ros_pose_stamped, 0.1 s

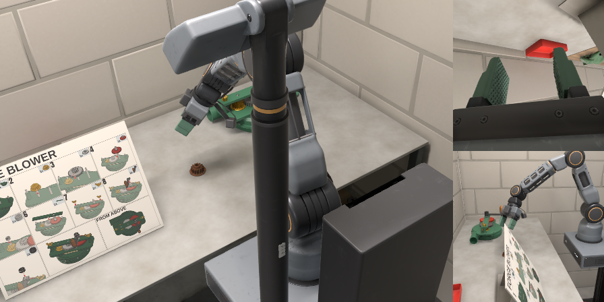R 548 30 192, 39 42 -82, -74 68 0, 56. Base. Camera -547 502 1015, 69 -37 -62, -52 -85 -7
pose: {position: {x: 0.5484, y: 0.0300, z: 0.1920}, orientation: {x: -0.384, y: 0.873, z: 0.121, w: 0.277}}
gripper: {position: 0.0562}
base: {forward: 0.0000, left: 0.0000, turn_left: 0.000}

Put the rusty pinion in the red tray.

pose: {position: {x: 0.5485, y: 0.0300, z: 0.1720}, orientation: {x: -0.384, y: 0.873, z: 0.120, w: 0.277}}
